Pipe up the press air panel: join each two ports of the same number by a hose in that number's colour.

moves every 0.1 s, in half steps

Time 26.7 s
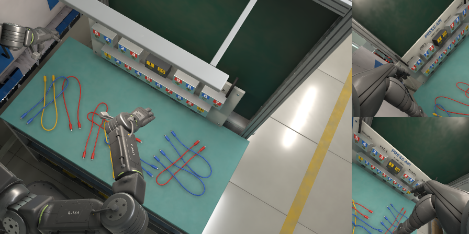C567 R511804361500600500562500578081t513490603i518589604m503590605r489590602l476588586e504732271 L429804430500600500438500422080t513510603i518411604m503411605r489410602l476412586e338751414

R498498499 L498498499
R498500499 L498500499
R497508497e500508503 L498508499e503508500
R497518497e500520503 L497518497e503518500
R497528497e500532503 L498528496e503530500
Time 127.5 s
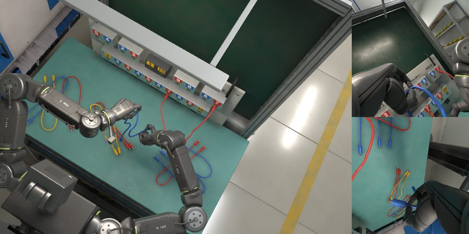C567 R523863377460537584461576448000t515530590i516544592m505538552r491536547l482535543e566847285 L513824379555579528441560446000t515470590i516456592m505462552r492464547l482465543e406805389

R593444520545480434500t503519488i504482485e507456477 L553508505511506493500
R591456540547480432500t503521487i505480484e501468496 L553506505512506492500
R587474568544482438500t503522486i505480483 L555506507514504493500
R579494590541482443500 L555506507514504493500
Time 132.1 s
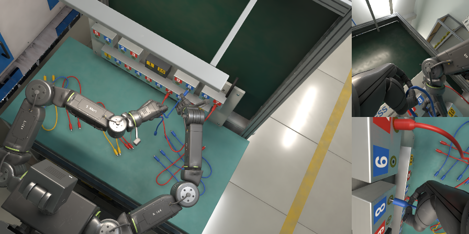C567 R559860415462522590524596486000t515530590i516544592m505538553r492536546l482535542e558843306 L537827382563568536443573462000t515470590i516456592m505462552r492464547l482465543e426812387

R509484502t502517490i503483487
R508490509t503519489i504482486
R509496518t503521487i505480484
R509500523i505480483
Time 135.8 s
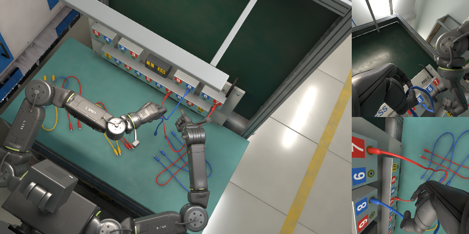C567 R557855390463522590523596486014t514521591i514558591m505537562r491534556l482533550e566842285 L536827380563568536443573462000t515470590i516456592m505462552r492464547l482465543e426812387

R443498360491508524500 L491498489
R440516379481518541500 L491498489
R442530401475526557500 L491498489
R446540428470530566500 L491498492
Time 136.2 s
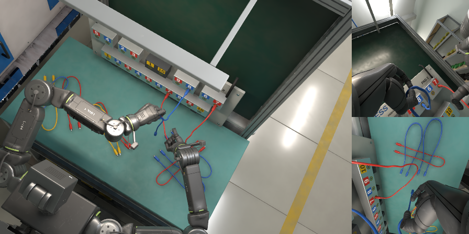C567 R548858370469522592497597476014t514521591i514558591m505537562r491534556l482533550e567842266 L535827378563568536443573462000t515470590i516456592m505462552r492464547l482465543e425811387

R451546446470532569500 L491498492
R455548460469534571500 L492498491
R459548468469534571500 L492498488
R461550472469534571500 L490498487
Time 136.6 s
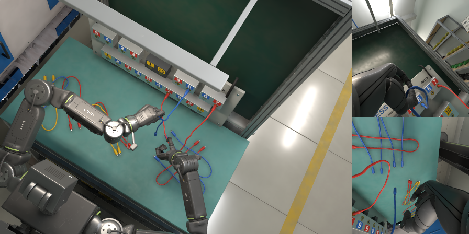C567 R541866364478528593453581465014t514521591i514558591m505537562r491534556l482533550e567845259 L534827377563568536443573462000t515470590i516456592m505462552r492464547l482465543e425811387

R461550475470534569500 L489498488
R462550476470534569500 L491498489
R462548476470534569500 L491498489
R464548475470534569500 L492498488e500492497
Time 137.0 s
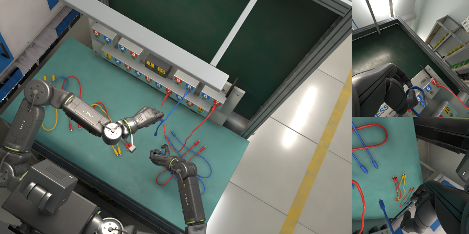C567 R535875360484536592418547467014t514521591i514558591m505537562r491534556l482533550e566847255 L533827375563568536443573462000t515470590i516456592m505462552r492464547l482465543e425811387

R465546476473532566500 L491498489
R470538480478528554500 L492498491
R478528486484520541500 L492498491
R485516493491512524500
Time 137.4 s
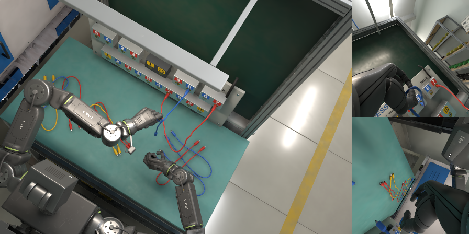C567 R531882357486543589404515477014t514521591i514558591m505537562r491534556l482533550e565849251 L533827374563568536443573462000t515470590i516456592m505462552r492464547l482465543e425810387

hold
Li503515489
hold
hold
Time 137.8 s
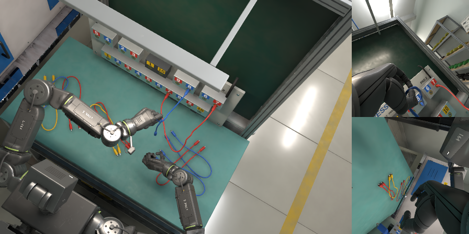C567 R530883356486543589403512478014t514521591i514558591m505537562r491534556l482533550e565850251 L533827374563568536443573462000t515470590i516456592m505462552r492464547l482465543e425810387

hold
hold
R497496497
R495496496
hold
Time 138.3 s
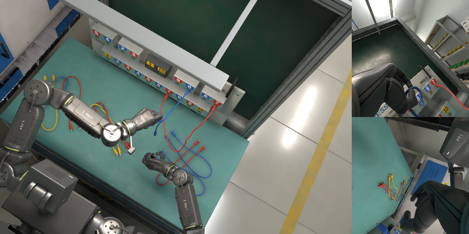C567 R530882356486543589403513478014t514521591i514558591m505537562r491534556l482533550e565850251 L533828374563568536443573462000t515470590i516456592m505462552r492464547l482465543e425810387

hold
hold
R503500518
R506500539501500498500
R513500566503500497500
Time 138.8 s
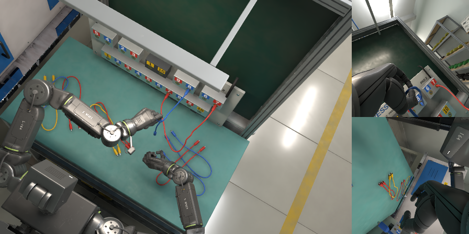C567 R531883359486543589403513478014t514521591i514558591m505537562r491534556l482533550e565850253 L533827374563568537443573462000t515470590i516456592m505462552r492464547l482465543e425810387

R515500578504500495500e509514576
R515500575505500494500
R511500559
R506500534
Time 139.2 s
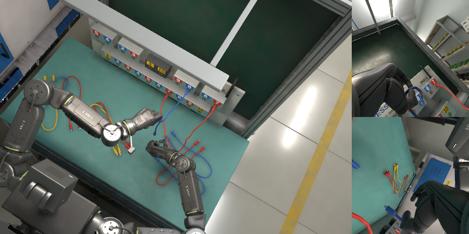C567 R534883371486542590404516478014t514521591i514558591m505537562r491534556l482533550e567853265 L533828374563568536443573462000t515470590i516456592m505462552r492464547l482465543e425810387

R501498514
hold
hold
hold
R493508512
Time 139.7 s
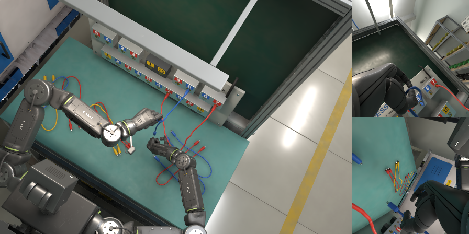C567 R534883373487541590404516478014t514521591i514558591m505537562r491534556l482533550e567853267 L533827374563568536443573462000t515470590i516456592m505462552r492464547l482465543e425810387

R490518528503502500500
R485522540504500501500
R484516544
R486508541502500501500
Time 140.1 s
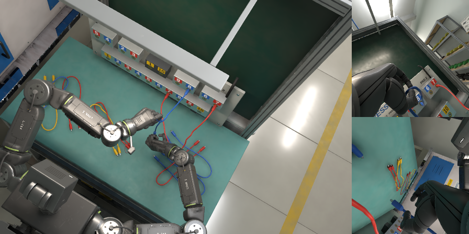C567 R533886379486540591404516479014t514521591i514558591m505537562r491534556l482533550e566856272 L533828374563568536443573462000t515470590i516456592m505462552r492464547l482465543e425810387

R488502537
R491500524
hold
hold
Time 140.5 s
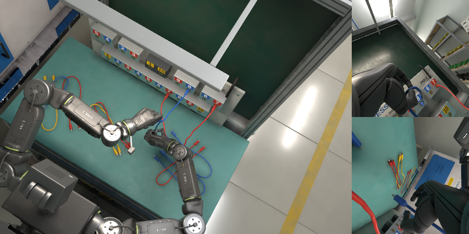C567 R532887384486540591403515479014t514521591i514558591m505537562r491534556l482533550e566857277 L533828374563568536443573462000t515470590i516456592m505462552r492464547l482465543e425810387

hold
Rt500503500i500497500
Rt501505500i501495500
hold
Ri501495500
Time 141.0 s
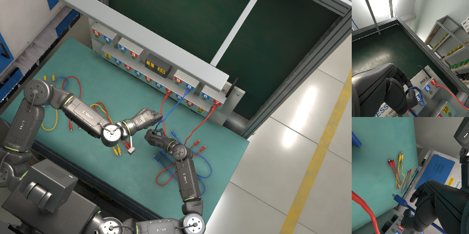C567 R532887384487540591403515479009t514524591i515554592m505537562r491534556l482533550e566857277 L533828374563568536443573462000t515470590i516456592m505462552r492464547l482465543e425810387

Rt500502500i500495500
Ri500495500
Rt500502500i500495500
Rt500503500i501495500
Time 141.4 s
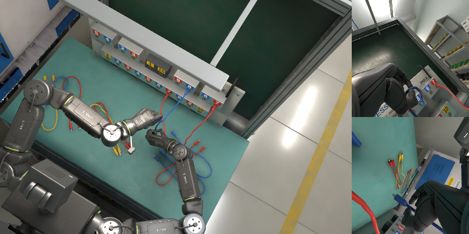C567 R532887384487540591403515479004t515527591i515548592m505537562r491534556l482533550e566857277 L533827374563568536443573462000t515470590i516456592m505462552r492464547l482465543e425810387

Rt500503500i501495500
Rt500504500i501495500
Rt500504500i500495499
Rt500505499i500495498
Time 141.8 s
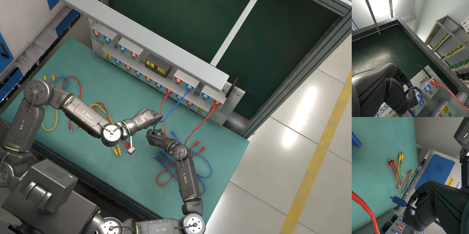C567 R532887384487540591403515479000t514529592i516544593m505537562r491534556l482533550e566857277 L533827374563568536443573462000t515470590i516456592m505462552r492464547l482465543e425810387

Rt500506499i501494498
Rt501505497i501494496r500500499
Rt502514491i503486490m500500498r501500497l501501498
Rt504522484i505480482m500500497
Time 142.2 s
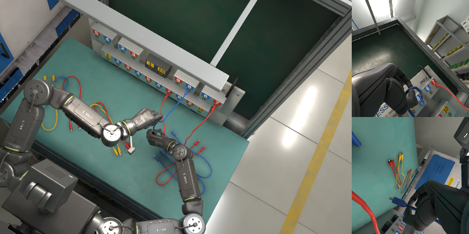C567 R532887384487540591403515479000t514530591i516544593m505537562r491534555l482533550e566857277 L533827374563568536443573462000t515470590i516456592m505462552r492464547l482465543e425810387

Rt504524483i506479481
Ri505479482m500500497r500500498l500500498
Rt504523484r500500498
Rm500500497r500500498l500500498
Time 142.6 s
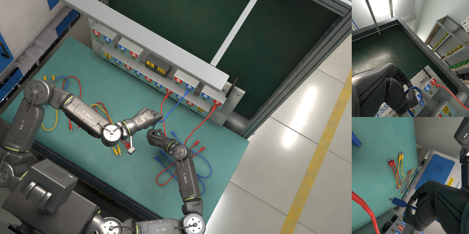C567 R532887384487540591403515479000t514530591i516544592m505537558r492534552l482533547e566857277 L533827374563568536443573462000t515470590i516456592m505462552r492464547l482465543e425810387

Rr500500498l501500498
Rm500500497r500500498
Rr500500498l500500498 Li503515490
Rm500500498r500500498 Lt501493499i501506498m500500502r500500501l500500501
Rm500500498r499501498l500500498 Lt499512507i498486506m500501506r500501505l500501503
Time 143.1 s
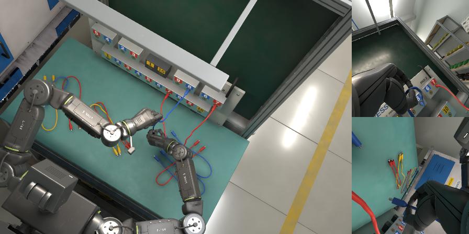C567 R532887384487540591403515479000t514530591i516544592m505537554r492534549l482533544e566857277 L533827374563568536443573462000t514470591i516455593m505463553r492464548l482465543e425810387

Rl500501499 Lt498526508i497470507m500500507l501502506
Rm500501498l500501499 Lt498528506i497467505m500501506r500501506l500501504
Rm500501499r500501499 Li499479502m500500505r500501504
Rl500501499 Lt500507500l500500501
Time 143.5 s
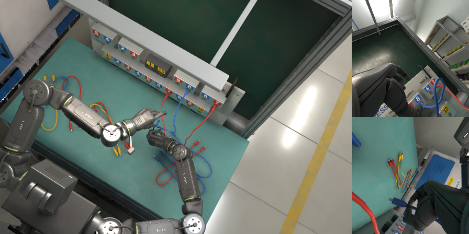C567 R531887384487540591403516479000t514530591i516544592m505538552r492535548l482534543e566857277 L533827374563568536443573462041t512497599i513423600m505464561r492466554l482467548e425810387

Rr500501499 Li500499500l500500501
Rr500501499 L494496498r500500501
L482482490l500500501
R498498499501500498500 L463470485
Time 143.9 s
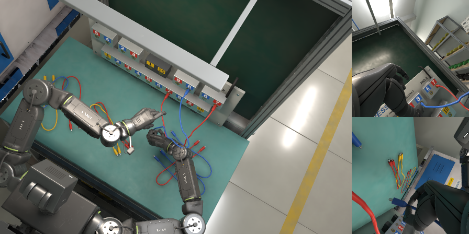C567 R532887384487540591403515479000t514530591i516544592m505538552r492536547l482535543e566857277 L531826373563568536443573462041t513497599i513423600m505463562r492466555l482467549e425809387

R497498497506494487500 L433468486497502503500
R496498499513488472500 L406480497492504509500l501500501e415482514
R494496498520480454500 L382506516487508515500e381496523
R493498499526472441500 L371532532483510520500e360514526
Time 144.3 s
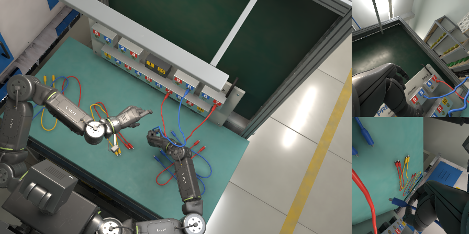C567 R531887384486534593410534474000t514530591i516544592m505538552r492536547l482535543e566856277 L516824373561573532438568461041t513497599i513423600m505463562r492466556l482467550e412806389

R494498498531468432500 L365550543482512521500e349532521
R493498499532466428500 L365558546481512523500e345540510
R499498502533468426500 L365560546479512524500e341546497
R502498507533468426500 L365560546479512524500e345550482
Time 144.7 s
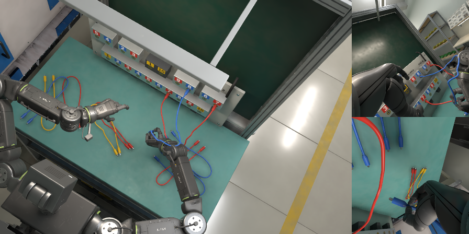C567 R531886384480523595439573469000t515530591i516544592m505538552r492536547l482535543e566853278 L493834381552583519427555459041t513497599i513423600m505463562r492466556l482467550e386812391

R507500516532468428500 L365558546479512524500e348554469
R514502530532468428500 L365558546479512524500e356558457
R526508550532468428500 L365558546479512524500e368564449
R540512570532468431500 L365560546479512524500e381566442
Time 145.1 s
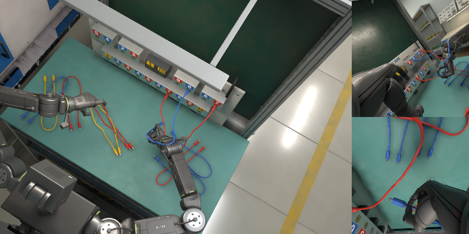C567 R533887391469516594482596478000t515530591i516544592m505538552r492536547l482535543e566851281 L470845388541591506418539459041t513497599i513423600m505463562r492466556l482467550e361822385

R552518588529472438500 L366560547481512523500e398564438
R558522596524476447500 L368560545481512523500
R556528592517486464500 L372558544481512523500
R550530584510492479500 L379554542481512523500
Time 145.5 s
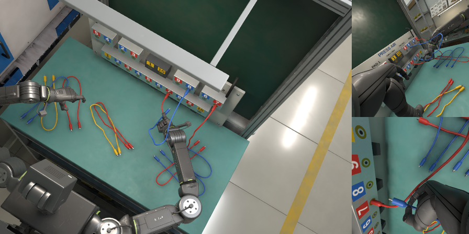C567 R542891406460514591513599490000t515530591i516544592m505538552r492536547l482535543e563853293 L447855396529596493411524461041t513497599i513423600m505463562r492466556l482467550e344833374

R544528571505498491500 L401544534485510518500
R536524559 L425534523490508515500
R524516536 L457520514
R511508517 L481508505498502506500
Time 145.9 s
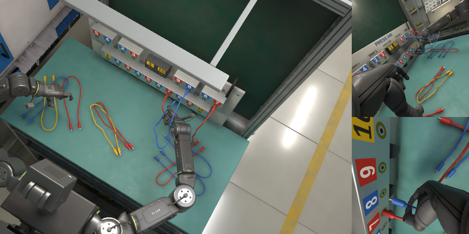C567 R548895416460514590516598492000t515530591i516544592m505538552r492536547l482535543e558857303 L435861400521597486408515464041t513497599i513423600m505463562r492466556l482467550e338839368

hold
hold
hold
R500498497500502500500
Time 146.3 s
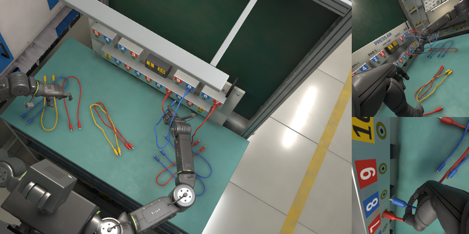C567 R548895416460514591515598492000t515530591i516544592m505538552r492536547l482535543e557857304 L435861400520597486408514464041t513497599i513423600m505463562r492466556l482467550e338839368

hold
hold
L501498498
hold
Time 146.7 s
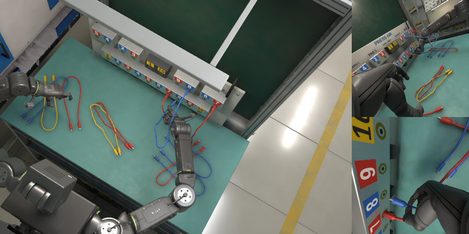C567 R548895416461514591515598491000t515530591i516544592m505538552r492536547l482535543e558857304 L435861400520597486408514464041t513497599i513423600m505463562r492466556l482467550e338839368

hold
hold
hold
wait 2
R508498496
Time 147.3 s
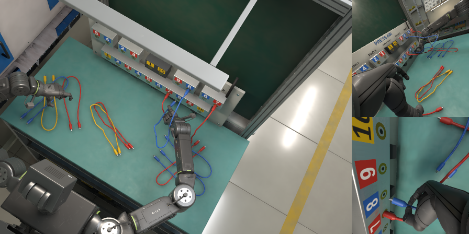C567 R548895416461514591515598491000t515530591i516544592m505538552r492536547l482535543e558857304 L435861400520597486408514464041t513497599i513423600m505463562r492466556l482467550e338838368

R514498496
R517496499
R513498503
R508498506
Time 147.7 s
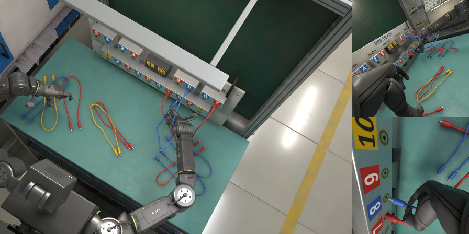C567 R551895416461514591515598491000t515530591i516544592m505538552r492536547l482535543e557857304 L435861400520597486408514464041t513497599i513423600m505463562r492466556l482467550e338838368

R505498507
R505496504
R505496504
R507494501
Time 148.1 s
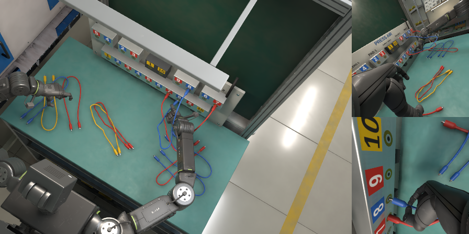C567 R552895418461514591515598491000t515530591i516544592m505538552r492536547l482535543e557857305 L435861400520597486408514464041t513497599i513423600m505463562r492466556l482467550e338838368

R510492498
R512490495
R512488495
R512492502
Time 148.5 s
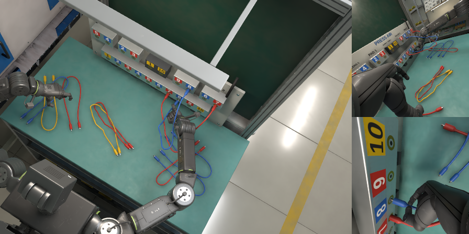C567 R553894417461514591515598491000t515530591i516544592m505538552r492536547l482535543e557857305 L435861400520597486408514464041t513497599i513423600m505463562r492466556l482467550e338838368

R512494510
R513498519
R513500522
R512502520
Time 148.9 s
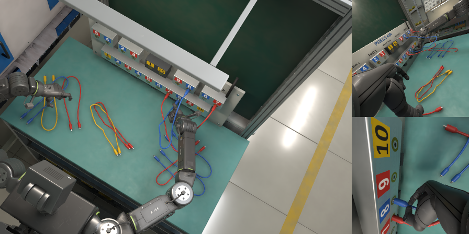C567 R554893419461514591515598491000t515531591i516544592m505538552r492536547l482535543e556857307 L434861400520597486408514464041t513497599i513423600m505463562r492466556l482467550e338838369

hold
R508500509
R512498507
R509496508
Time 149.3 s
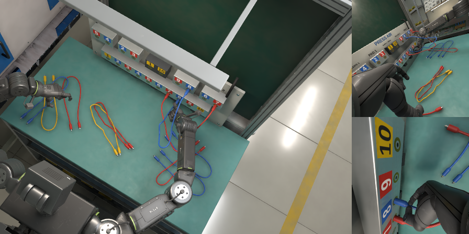C567 R554893419461514591515598491000t515531591i516544592m505538552r492536547l482535543e555857308 L434861400520597486408514464041t513497599i513423600m505463562r492466556l482467550e339838369

R506496508
R503498503
R501498496
R500498494 L503500500
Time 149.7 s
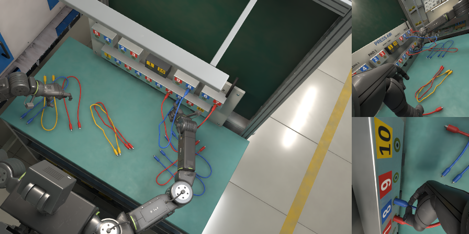C567 R554893419461514591515598491000t515531591i516544592m505538552r492536547l482535543e556857307 L435861400520597486408514464041t513497599i513423600m505463562r492466556l482467550e339838369

R501498496
hold
hold
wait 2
Rt503521486i505480484 L497504503500498500500t500496495i500505495
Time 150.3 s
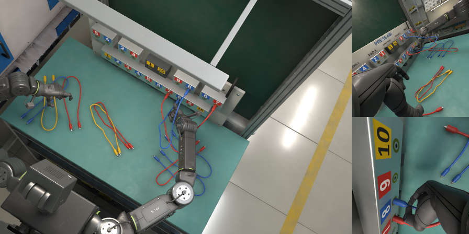C567 R554893419461514591515598491000t515531591i516544592m505538552r492536547l482535543e556857307 L435861400520597486408514464041t513497599i513423600m505463562r492466556l482467550e338838369

Rt502512492i503490491m500499503r500500502l500500502 L494512510500494500500t500491492i500510492
Rt500498498i499506498m500497505r500499503l501497504 L490522521499492502500t500489493i501511493
Rt499491501i498514500m500499508r500498507l500499505 L488528527499490502500t500490495i501510496
Rt499489502i498515500r500499504l500499504 L486536535499488502500t501491498i501509499
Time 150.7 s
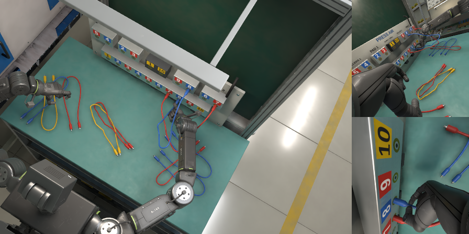C567 R554893419461514591515598491001t514529589i515549590m506536557r492535550l482533546e556857307 L433864404520597486409513460025t513487591i513435592m505463562r492466556l482467550e338839368

R502500494t500490502i499510501m500501504r500499503l500500502 L484542541499484502500t501496500i501505500
R508496478t500496499i500503500m500500503r500500503l500500502 L481548547497482503500t500498500i500504500
R514488459t500500499r500500503 L480552549497482503500i500502500
R516464438i500499500r500500503 L479552550499482504500t500499500
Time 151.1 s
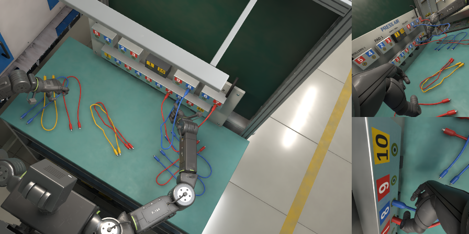C567 R555893416461514591515598491015t514520590i514559591m505536562r492534555l482533549e558856304 L430872412521597486413511451017t513482591i514442592m505463562r492466556l482467550e338840368

R515438424 L479552550499482504500
R507412417l501499501 L479552550499480504500t501497499i501505499m500500499r500500499
R503398416 L479552550499480504500t500498500i500501500m499500500r500500499
R499390418r500500499e526448425 L477552552500480503500t500496499i500503499
